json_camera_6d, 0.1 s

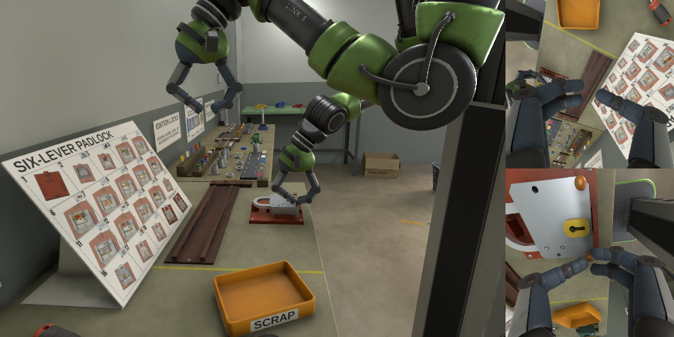R 113 90 771, 3 98 19, 100 -2 -10, 3, tips 0 -10 129, 12 11 131, -12 7 130. L -82 -101 547, 3 95 31, -97 10 -23, 15, tips 0 17 129, 12 -15 131, -12 -15 131. Base. Camera 372, -2 -95 -30
{"right": {"position": [0.113, 0.090, 0.771], "rotation": [0.092, -0.192, 0.977, 0.995, -0.016, -0.096], "gripper": 0.003, "thumb": [0.000, -0.010, 0.129], "index": [0.012, 0.011, 0.131], "middle": [-0.012, 0.007, 0.130]}, "left": {"position": [-0.082, -0.101, 0.547], "rotation": [0.254, 0.289, -0.923, -0.967, 0.103, -0.234], "gripper": 0.015, "thumb": [0.000, 0.017, 0.129], "index": [0.012, -0.015, 0.131], "middle": [-0.012, -0.015, 0.131]}, "base": [0.000, 0.000, 0.000]}

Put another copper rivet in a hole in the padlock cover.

{"right": {"position": [0.113, 0.094, 0.772], "rotation": [0.092, -0.191, 0.977, 0.995, -0.015, -0.096], "gripper": 0.000, "thumb": [0.000, -0.010, 0.128], "index": [0.012, 0.008, 0.130], "middle": [-0.012, 0.007, 0.130]}, "left": {"position": [-0.082, -0.101, 0.547], "rotation": [0.254, 0.289, -0.923, -0.967, 0.103, -0.234], "gripper": 0.015, "thumb": [0.000, 0.016, 0.129], "index": [0.012, -0.015, 0.131], "middle": [-0.012, -0.016, 0.131]}, "base": [0.000, 0.000, 0.000]}
